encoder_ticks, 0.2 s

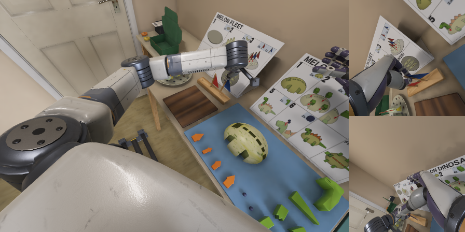R joints 36 46 -22 117 -127 34 -82, 601 -141 349, 30 95 -4, 95 -30 3, 96, tips 15 -12 123, 21 106 124, 4 106 125, -13 107 122, -28 104 102. L joints 71 24 -70 90 32 -80 34, 672 85 142, 19 29 -94, -93 35 -8, 0, tips 15 -37 124, 17 -52 126, 6 -44 72, -10 -40 64, -22 -40 58. Torso joints 618. Base. Camera 111 38 558, 48 30 -83, 53 -85 0
2455,2573,1794,3379,605,2434,1110,96,15,-12,123,21,106,124,4,106,125,-13,107,122,-28,104,102,2859,2319,1252,3071,2416,1140,2433,0,15,-37,124,17,-52,126,6,-44,72,-10,-40,64,-22,-40,58,618,0,0,2048

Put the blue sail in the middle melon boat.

2455,2572,1794,3380,602,2436,1111,96,15,-12,123,21,106,124,4,106,125,-13,107,122,-28,104,102,2868,2344,1266,3084,2436,1137,2415,0,15,-39,123,17,-49,125,6,-44,72,-10,-40,64,-21,-40,58,618,0,0,2048
